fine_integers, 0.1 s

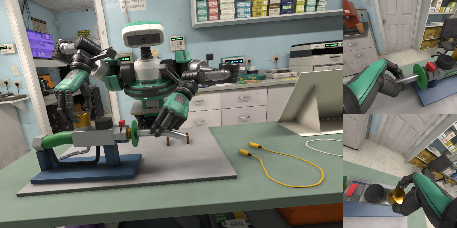R 666 -161 199, -4 0 -100, 92 -38 -4, 44, tips 14 13 124, 24 72 126, 6 73 125, -10 40 66, -21 39 59. L 676 60 133, 3 -60 -80, -100 5 -7, 14, tips 15 -31 124, 24 -59 125, 6 -61 125, -10 -43 56, -22 -42 51. Base. Camera 1233 111 329, -97 0 -26, 2 100 -9
66552,-16115,19858,-25909,-17318,500,4417,1412,1328,12403,2393,7229,12568,625,7262,12544,-1004,4017,6609,-2149,3878,5931,67565,5966,13347,17955,-19430,6759,1414,1468,-3116,12389,2353,-5945,12488,595,-6116,12492,-1034,-4310,5610,-2199,-4202,5069,0,0,0

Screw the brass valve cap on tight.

66504,-16045,19912,-26912,-15698,614,2535,1712,4728,11603,2193,5829,12168,625,6062,12044,-1004,4017,6309,-2049,3878,5731,67592,6041,13200,18000,-19410,6716,0,2037,-6419,10887,2127,-4649,11991,507,-4329,11510,-1070,-4259,5591,-2127,-4119,5137,4,4,2
